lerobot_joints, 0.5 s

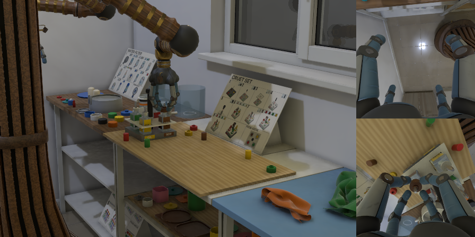R joints 31 57 -104 103 55 -85 -21, 550 -7 147, 0 0 -100, -13 99 0, 41, tips 0 -30 178, 29 0 178, 0 30 178, -31 0 179. L joints 21 68 101 131 -66 -97 -21, 111 655 309, 0 0 -100, 66 -75 0, 195, tips 0 110 179, 110 0 179, 0 -110 179, -110 0 179. Torso joints 560. Base. Camera -548 -2062 698, 48 84 -25, 87 -49 0
{"right_j1.pos": 31.2, "right_j2.pos": 57.5, "right_j3.pos": -103.9, "right_j4.pos": 102.5, "right_j5.pos": 54.8, "right_j6.pos": -85.4, "right_j7.pos": -20.8, "right_grip.pos": 21, "right_thumb_x.pos": 0.0, "right_thumb_y.pos": -30.3, "right_thumb_z.pos": 178.3, "right_index_x.pos": 29.1, "right_index_y.pos": -0.3, "right_index_z.pos": 178.0, "right_middle_x.pos": -0.1, "right_middle_y.pos": 30.0, "right_middle_z.pos": 178.2, "right_ring_x.pos": -30.9, "right_ring_y.pos": -0.3, "right_ring_z.pos": 178.6, "left_j1.pos": 20.6, "left_j2.pos": 67.9, "left_j3.pos": 100.6, "left_j4.pos": 130.5, "left_j5.pos": -66.1, "left_j6.pos": -96.5, "left_j7.pos": -20.5, "left_grip.pos": 100, "left_thumb_x.pos": 0.0, "left_thumb_y.pos": 109.7, "left_thumb_z.pos": 178.9, "left_index_x.pos": 109.7, "left_index_y.pos": 0.0, "left_index_z.pos": 178.9, "left_middle_x.pos": 0.0, "left_middle_y.pos": -109.8, "left_middle_z.pos": 178.8, "left_ring_x.pos": -109.8, "left_ring_y.pos": 0.0, "left_ring_z.pos": 178.8, "t1.pos": 560.3, "forward.pos": 0.0, "left.pos": 0.0, "turn_left.pos": 0.0}

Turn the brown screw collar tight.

{"right_j1.pos": 31.1, "right_j2.pos": 58.4, "right_j3.pos": -104.1, "right_j4.pos": 103.0, "right_j5.pos": 55.7, "right_j6.pos": -85.3, "right_j7.pos": -23.9, "right_grip.pos": 22, "right_thumb_x.pos": 0.0, "right_thumb_y.pos": -31.5, "right_thumb_z.pos": 178.8, "right_index_x.pos": 31.6, "right_index_y.pos": -0.3, "right_index_z.pos": 178.5, "right_middle_x.pos": -0.1, "right_middle_y.pos": 31.6, "right_middle_z.pos": 179.2, "right_ring_x.pos": -31.6, "right_ring_y.pos": -0.3, "right_ring_z.pos": 178.7, "left_j1.pos": 20.6, "left_j2.pos": 67.9, "left_j3.pos": 100.7, "left_j4.pos": 130.5, "left_j5.pos": -66.1, "left_j6.pos": -96.5, "left_j7.pos": -20.5, "left_grip.pos": 100, "left_thumb_x.pos": 0.0, "left_thumb_y.pos": 109.7, "left_thumb_z.pos": 178.9, "left_index_x.pos": 109.7, "left_index_y.pos": 0.0, "left_index_z.pos": 178.9, "left_middle_x.pos": 0.0, "left_middle_y.pos": -109.8, "left_middle_z.pos": 178.8, "left_ring_x.pos": -109.8, "left_ring_y.pos": 0.0, "left_ring_z.pos": 178.8, "t1.pos": 560.3, "forward.pos": 0.0, "left.pos": 0.0, "turn_left.pos": 0.0}
